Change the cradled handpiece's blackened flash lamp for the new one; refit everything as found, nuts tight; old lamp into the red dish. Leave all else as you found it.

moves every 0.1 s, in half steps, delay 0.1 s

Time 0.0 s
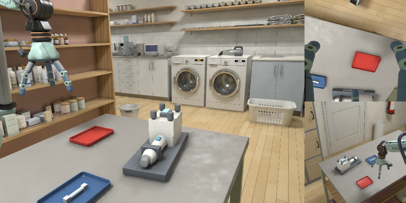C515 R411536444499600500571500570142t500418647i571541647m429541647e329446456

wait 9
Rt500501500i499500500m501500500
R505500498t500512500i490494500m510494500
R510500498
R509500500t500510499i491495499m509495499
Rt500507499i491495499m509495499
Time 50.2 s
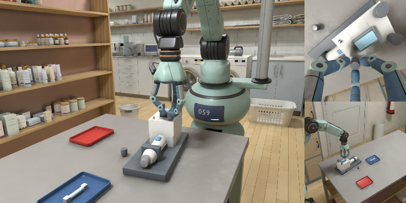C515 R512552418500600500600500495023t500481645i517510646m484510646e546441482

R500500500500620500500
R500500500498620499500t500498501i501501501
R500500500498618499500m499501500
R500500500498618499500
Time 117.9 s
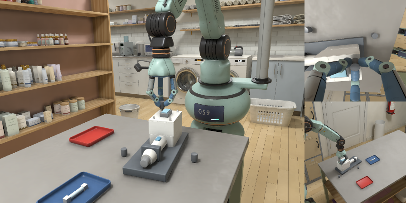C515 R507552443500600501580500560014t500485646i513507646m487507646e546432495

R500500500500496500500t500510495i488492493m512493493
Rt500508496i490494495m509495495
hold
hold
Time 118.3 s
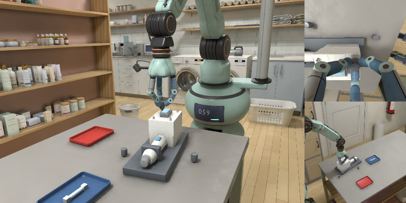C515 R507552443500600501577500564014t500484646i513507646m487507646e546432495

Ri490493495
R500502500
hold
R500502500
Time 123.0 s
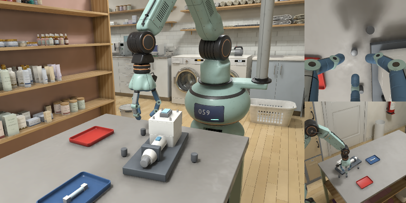C515 R490562452499600500548501413048t500467646i528516646m472516646e535438493

R546422456500572500500
R557448443498568499500
R565474434499568497500
R565492436499564497500
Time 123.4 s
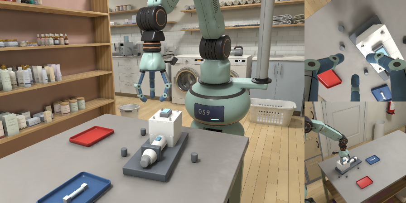C515 R501546442499600500498500400050t500467646i529516646m471517646e545432497

R549508450500548500500
R528516474500530500500
R512512488498516499500
hold
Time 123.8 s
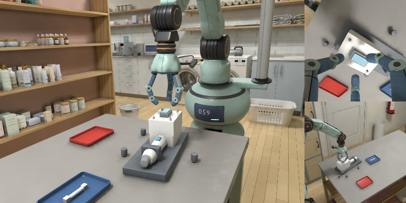C515 R510548433499600501466501406050t500467646i529516646m471517646e548433492

hold
R499504502
R500518500
R500532500
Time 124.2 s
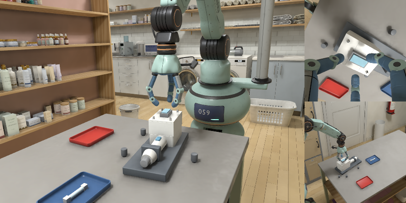C515 R510549433499600500466500406050t500467646i529516646m471517646e548433492

R500536500
R500530500
R500516500
hold
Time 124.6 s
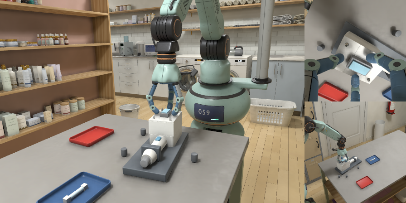C515 R510556433500600500466500406050t500467646i529516646m471517646e546436489

hold
Rt500505500i496498500m504497500
Rt500511500i490495500m509494500
Rt500511500i490495500m509494500
Rt500501500i498499500m502499500
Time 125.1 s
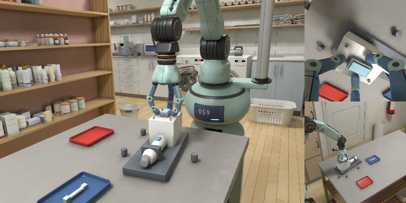C515 R510556433499600500466500406042t500472646i525515646m475515646e546436489

Rt500507497i490494496m510495496
Rt500513494i483490491m518490491
Rt500519492i477487487m523487487
Rt500515493
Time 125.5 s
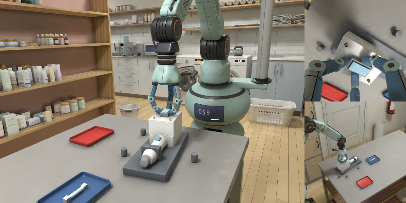C515 R510556433499600500466500406028t500479645i520511646m480510645e546436489

hold
hold
R500484500m522489488
R500468500
R500456500
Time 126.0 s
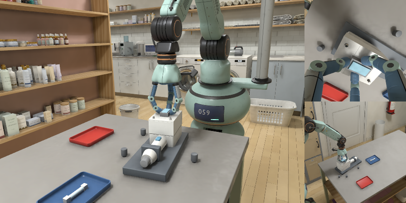C515 R510555433500600500466500406026t500480645i519510645m481510645e546435489

R500446500
R500430500501500498500
R503418499
R518432500500498500500
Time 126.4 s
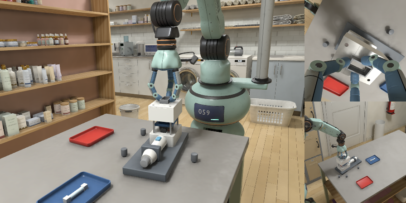C515 R510543433500600500466500406026t500480645i519510645m481510645e549431494

R539460497
R569494491500498500500
R596522486
R604550488501496498500i478490487m522490488
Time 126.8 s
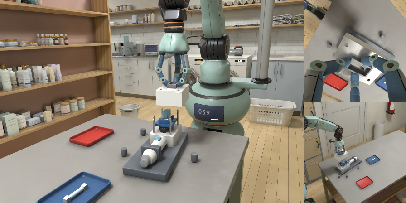C515 R516533432500600500467500406026t500480645i519510645m481510645e554427499

R595572488
R573596491498496499500
R552610494498496499500
R528606498
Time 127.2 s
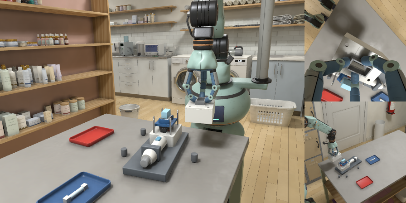C515 R539549430499600500469500405026t500481645i519510645m481510645e558429493

R512594499500498500500
R504566500
R500540500
R500516500
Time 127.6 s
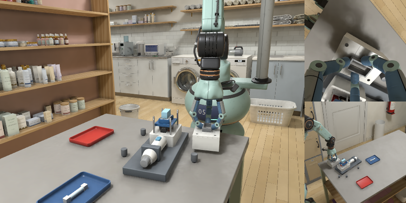C515 R543569429500600501471501404026t500481645i519510645m481510645e556437482

R500504500
hold
Ri478490488m523491488
Rt500510496i483493492m518493492
Rt500504499i494497498m506497498
Rt500499500i501500500m499500500
R500502500t500497500i502501500m497501500
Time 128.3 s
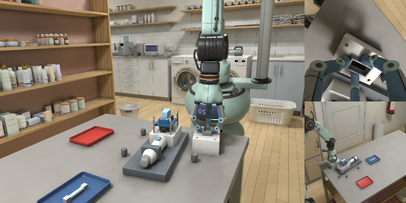C515 R543571429500600500471500404027t500480645i520511646m480511646e556438480

Rt500495500i504502500m496502500
Rt500489500i508505500m492505500
Rt500491501i509506501m493505501
Rt500493501i509506501
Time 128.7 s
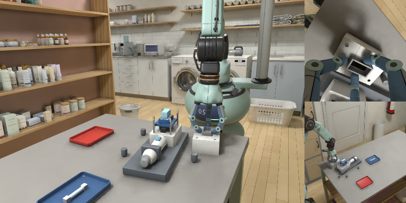C515 R543571429500600500471500404041t500472645i525514645m475513646e556439480

R500496500i507505501m497503501
R500480500
R497458501500502500500t500492500i506504500m494504500
R488436501500512500500t500486500i508505500m489506500
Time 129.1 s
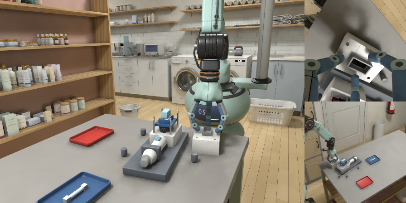C515 R543568429500600500471500404053t500467646i532519646m471517646e556438482

R470422501501524498500i507504500
R440424504501532498500
R412436506500534500500
R395454507500536500500m499501500
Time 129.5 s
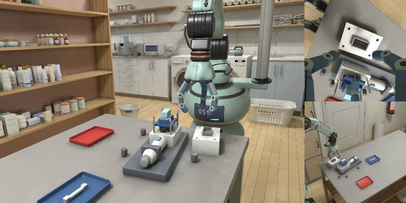C515 R533552430500600500453500412075t500454646i539523646m461522646e556432490

R389470508502538501500
R399490506502534501500
R415504505499528502500
R445520504499520502500
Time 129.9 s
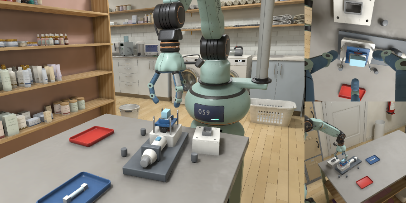C515 R511547431501600500432501427076t500454646i540523646m461523646e549433492

R472526502501514503500
R491518500
hold
hold
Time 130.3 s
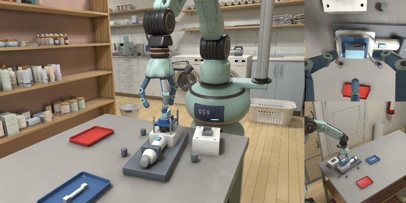C515 R505551432500600501426500433076t500454646i540523646m460523646e544436489

hold
R499522502
R501544503498500499500
R500546500
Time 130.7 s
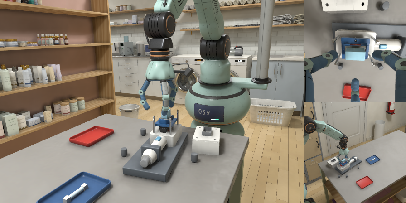C515 R505554432500600501426500433076t500454646i540523646m460523646e544437489

R500536500
R502520501
hold
R500500500
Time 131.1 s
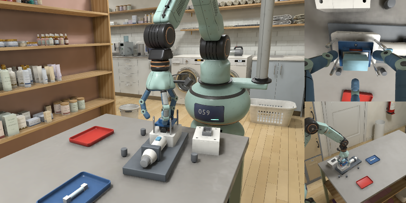C515 R505560432500600500426500433076t500454646i540523646m460523646e542439486

Rt500506500i495497500m505497500
Rt500512500i490494500m510494500
Ri490494500m510494500
Rt500510500i490494500m509495500
Rt500501500i497497499m503499499
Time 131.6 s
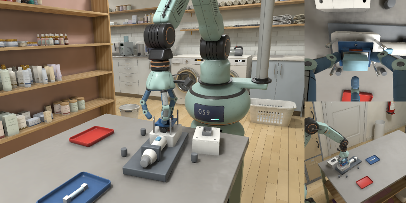C515 R505560432500600500426500433062t500461646i534520646m466519647e542439486

Rt500505498i492494497m506497497
Rt500509497i487491495m509495496
Ri488491496
Rt500512497i486489496m508495498
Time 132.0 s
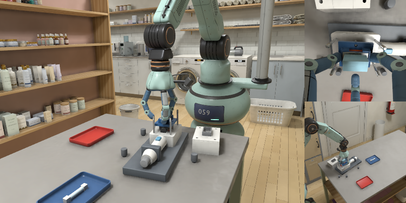C515 R505560432500600500426500433052t500463646i531520646m475515644e542439486

Rt500513497
hold
Rt500512497
hold
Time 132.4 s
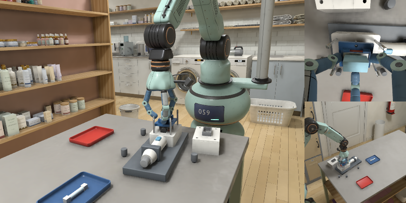C515 R505560432500600500426500433046t500464646i530520646m482510642e542439486

R498498499i487487495
R498486499
R497470501
R499450502
R499438502500504500500i489485495
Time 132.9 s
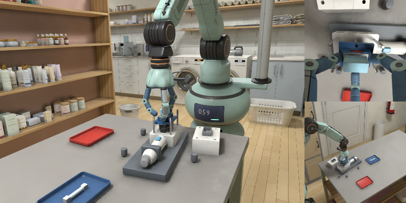C515 R505557432500600500426500433045t500464646i530521646m483510642e543438487

R490442502500516500500
R476458504501530498500
R452490508501548498500
R428522512500564500500i490484495
